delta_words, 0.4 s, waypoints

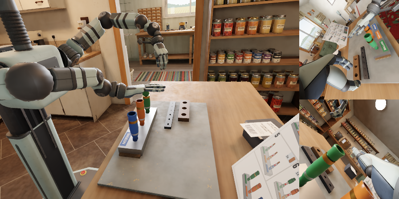R -26 328 634, 56 82 7, 82 -57 7, 25, tips 47 87 63, 22 120 81, 4 129 86, -14 119 86. L 39 241 852, 0 100 0, -37 0 93, 39, tips 12 -13 104, 20 -65 105, 5 -65 105, -9 -34 55. Base. Camera 460, -3 45 89, 100 8 0

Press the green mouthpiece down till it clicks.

R right 16 up 4 away 70 tipaway 0 close 1t500500500i500500500m500500500r500502496 L right 1 down 1 away 1 open 1t500500500i500500500m500500500r500500500 B500500500
